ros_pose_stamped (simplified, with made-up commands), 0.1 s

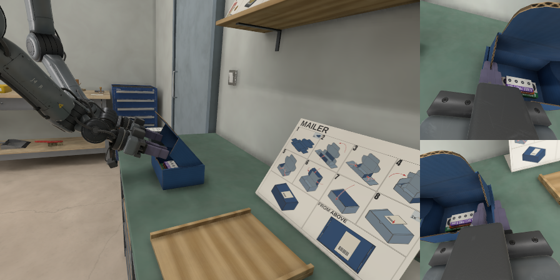R 309 -154 136, 90 -22 -38, -25 -97 -2, 20. L 383 48 124, 90 -19 -38, -20 -98 2, 2. Base. Camera 10 -796 395, 58 76 -29, 81 -59 6
right_pose: {position: {x: 0.3095, y: -0.1545, z: 0.1363}, orientation: {x: 0.822, y: -0.110, z: 0.555, w: 0.061}}
right_gripper: {position: 0.0198}
left_pose: {position: {x: 0.3832, y: 0.0485, z: 0.1244}, orientation: {x: 0.827, y: -0.078, z: 0.553, w: 0.064}}
left_gripper: {position: 0.0018}
base: {forward: 0.0000, left: 0.0000, turn_left: 0.000}

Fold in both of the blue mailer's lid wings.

right_pose: {position: {x: 0.3039, y: -0.1902, z: 0.1525}, orientation: {x: 0.832, y: -0.081, z: 0.545, w: 0.066}}
right_gripper: {position: 0.0598}
left_pose: {position: {x: 0.3837, y: 0.0477, z: 0.1245}, orientation: {x: 0.826, y: -0.076, z: 0.555, w: 0.063}}
left_gripper: {position: 0.0002}
base: {forward: 0.0002, left: 0.0000, turn_left: 0.000}
